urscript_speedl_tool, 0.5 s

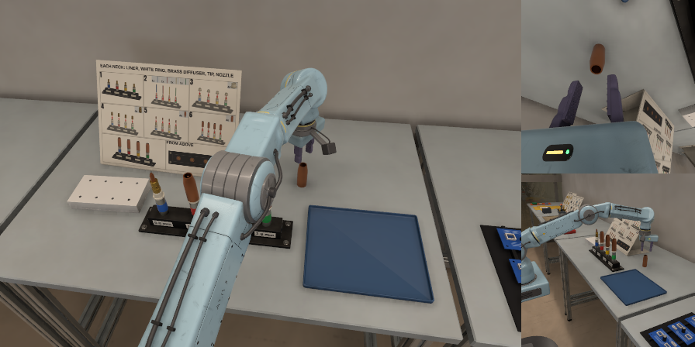R 81 603 673, 0 100 -1, -63 -1 -77, 39. Base. Camera 717, -2 70 71, 100 3 0

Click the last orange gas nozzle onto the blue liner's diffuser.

speedl(in_tool([0.000, -0.002, 0.011, 0.01, -0.03, -0.11]), a=5)
rq_move(115)
set_base([0.000, 0.000, 0.000])
